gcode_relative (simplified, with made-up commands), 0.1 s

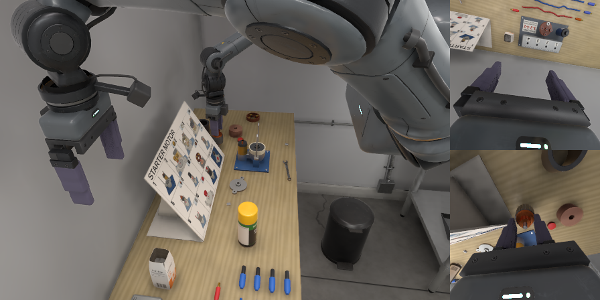R 485 -388 95, 0 0 -100, -16 -99 0, 37. L 518 322 479, 0 0 -100, 0 100 0, 94. Base. Camera 256 654 797, 15 -78 -60, -99 -17 -3

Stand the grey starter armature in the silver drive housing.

T1 G91 G1 X-0.2 Y0.4 Z-0.7
